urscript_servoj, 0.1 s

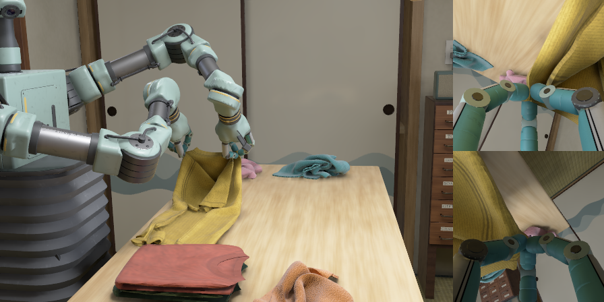R joints 71 -16 -69 93 -143 91 141, 355 318 974, 0 64 -77, -37 71 60, 0, tips 0 -10 144, 5 2 142, -6 3 143. L joints 117 24 -132 95 -125 116 -95, 522 314 973, 0 64 -77, -46 -68 -57, 2, tips 0 11 143, 8 -3 142, -8 -4 142. Torso joints 323. Base. Camera 799 -1190 1290, -20 96 -20, 98 19 -3
servoj([1.2422, -0.2737, -1.2076, 1.6222, -2.5004, 1.5868, 2.4630]) # right
rq_move(255) # right
set_thumb([0.000, -0.010, 0.144]) # right
set_index([0.005, 0.002, 0.142]) # right
set_middle([-0.006, 0.003, 0.143]) # right
servoj([2.0445, 0.4268, -2.3101, 1.6657, -2.1815, 2.0183, -1.6666]) # left
rq_move(251) # left
set_thumb([0.000, 0.011, 0.143]) # left
set_index([0.008, -0.003, 0.142]) # left
set_middle([-0.008, -0.004, 0.142]) # left
set_torso([0.323])
set_base([0.000, 0.000, 0.0000])

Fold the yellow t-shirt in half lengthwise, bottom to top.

servoj([1.2411, -0.2687, -1.2073, 1.6276, -2.4998, 1.5877, 2.4631]) # right
rq_move(236) # right
set_thumb([0.000, 0.007, 0.133]) # right
set_index([-0.014, -0.007, 0.128]) # right
set_middle([0.015, -0.009, 0.127]) # right
servoj([2.0453, 0.4252, -2.3094, 1.6664, -2.1806, 2.0197, -1.6660]) # left
rq_move(247) # left
set_thumb([0.000, -0.003, 0.135]) # left
set_index([-0.011, 0.007, 0.128]) # left
set_middle([0.012, 0.007, 0.128]) # left
set_base([0.000, 0.000, -0.0003])
